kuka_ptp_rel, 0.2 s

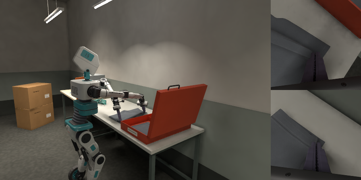R joints 80 9 -99 26 -77 45 -15, 761 -142 833, 47 25 -85, 47 -88 0, 3. L joints 97 -15 -116 87 -89 44 58, 343 -210 829, 6 -34 -94, -72 -67 20, 2. Torso joints 354. Base. Camera -685 -1692 1512, 63 75 -19, 77 -64 1

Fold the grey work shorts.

R: PTP_REL {A1 -0.19, A2 -0.11, A3 0.44, A4 -1.03, A5 0.42, A6 0.22, A7 -1.22}
R: GRIP(0.8)
L: PTP_REL {A1 -0.03, A2 -0.08, A3 -0.08, A4 0.08, A5 -0.15, A6 -0.08, A7 0.23}
L: GRIP(0.8)
